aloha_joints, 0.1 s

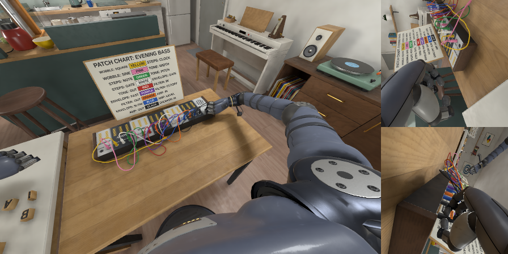R joints 60 53 -86 49 -10 71 -9, 620 -335 74, 78 51 -36, -54 84 0, 0, tips 17 36 105, 19 56 108, 7 45 63, -11 43 56, -22 42 51. L joints 2 102 -27 105 -18 24 42, 505 440 176, 70 12 -70, -18 98 -1, 11, tips 17 -28 106, 17 -65 108, 6 -44 74, -10 -40 66, -22 -40 60. Torso joints 659. Base. Camera 118 -27 605, 58 -24 -78, -38 -93 0
[0.038, 1.782, -0.470, 1.831, -0.316, 0.415, 0.734, 0.12, 0.017, -0.028, 0.106, 0.017, -0.065, 0.108, 0.006, -0.044, 0.074, -0.010, -0.040, 0.066, -0.022, -0.040, 0.060, 1.052, 0.928, -1.498, 0.856, -0.177, 1.239, -0.165, 0.00, 0.017, 0.036, 0.105, 0.019, 0.056, 0.108, 0.007, 0.045, 0.063, -0.011, 0.043, 0.056, -0.022, 0.042, 0.051, 0.659, 0.000, 0.000, 0.000]

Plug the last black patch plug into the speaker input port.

[0.016, 1.781, -0.445, 1.830, -0.329, 0.414, 0.750, 0.12, 0.018, -0.028, 0.107, 0.017, -0.065, 0.108, 0.006, -0.044, 0.074, -0.010, -0.040, 0.066, -0.022, -0.040, 0.060, 1.042, 0.900, -1.499, 0.801, -0.178, 1.261, -0.177, 0.00, 0.021, 0.054, 0.095, 0.023, 0.039, 0.097, 0.007, 0.045, 0.063, -0.011, 0.043, 0.056, -0.022, 0.042, 0.051, 0.659, 0.000, 0.000, 0.000]
